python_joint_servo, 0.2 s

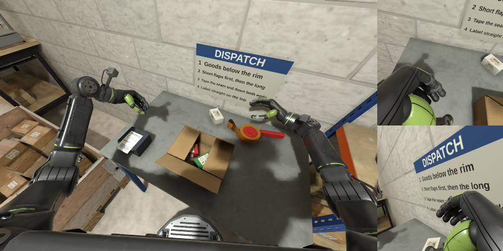R joints 35 39 -21 54 133 -56 -42, 608 -284 970, 17 89 -41, 89 4 46, 51, tips 15 14 124, 21 80 125, 4 80 125, -12 81 121, -28 83 109. L joints 36 33 -8 93 63 -87 35, 541 224 1012, -15 -64 -75, -98 -1 21, 31, tips 15 -24 124, 21 -70 125, 4 -69 125, -13 -70 122, -27 -72 109. Torso joints 469. Base. Head 3 50. Camera 101 4 1433, 64 3 -76, 5 -100 0
right.servo_j([0.618, 0.675, -0.359, 0.934, 2.317, -0.986, -0.736])
right.gripper.move(0.051)
right.move_thumb(0.015, 0.014, 0.124)
right.move_index(0.021, 0.080, 0.125)
right.move_middle(0.004, 0.080, 0.125)
right.move_ring(-0.012, 0.081, 0.121)
right.move_little(-0.028, 0.083, 0.109)
left.servo_j([0.629, 0.581, -0.141, 1.624, 1.106, -1.519, 0.617])
left.gripper.move(0.031)
left.move_thumb(0.015, -0.024, 0.124)
left.move_index(0.021, -0.070, 0.125)
left.move_middle(0.004, -0.069, 0.125)
left.move_ring(-0.013, -0.070, 0.122)
left.move_little(-0.027, -0.072, 0.109)
torso.move(0.469)
base.move(0.000, 0.000, 0.000)
head.move(0.053, 0.868)

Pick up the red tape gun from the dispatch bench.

right.servo_j([0.685, 0.702, -0.439, 0.735, 2.307, -1.042, -0.722])
right.move_index(0.021, 0.080, 0.126)
right.move_little(-0.028, 0.084, 0.109)
left.servo_j([0.631, 0.581, -0.141, 1.624, 1.107, -1.521, 0.618])
left.gripper.move(0.030)
torso.move(0.468)
